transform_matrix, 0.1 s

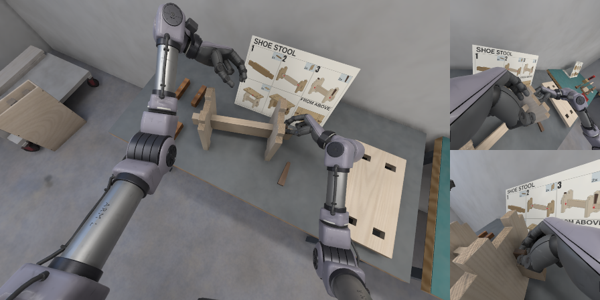R 579 -188 149, 7 80 -60, 100 -6 4, 6, tips 15 36 124, 21 57 125, 5 56 125, -12 44 55, -28 40 51. L 618 17 339, -63 -63 -46, -77 59 24, 36, tips 15 -21 124, 23 -72 125, 5 -72 125, -11 -40 66, -27 -37 60. Base. Camera 216 6 781, 36 4 -93, 11 -99 0
right matrix: 0.010 0.997 0.072 0.579 0.603 -0.063 0.795 -0.188 0.798 0.036 -0.602 0.149; gripper: 0.006; thumb: 0.015 0.036 0.124; index: 0.021 0.057 0.125; middle: 0.005 0.056 0.125; ring: -0.012 0.044 0.055; little: -0.028 0.040 0.051
left matrix: -0.121 -0.768 -0.629 0.618 -0.502 0.594 -0.628 0.017 0.856 0.240 -0.458 0.339; gripper: 0.036; thumb: 0.015 -0.021 0.124; index: 0.023 -0.072 0.125; middle: 0.005 -0.072 0.125; ring: -0.011 -0.040 0.066; little: -0.027 -0.037 0.060
base: 0.000 0.000 0.000

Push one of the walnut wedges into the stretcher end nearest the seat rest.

right matrix: 0.010 0.997 0.072 0.579 0.604 -0.063 0.794 -0.189 0.797 0.035 -0.603 0.149; gripper: 0.000; thumb: 0.015 0.044 0.122; index: 0.021 0.053 0.124; middle: 0.005 0.052 0.123; little: -0.027 0.040 0.051
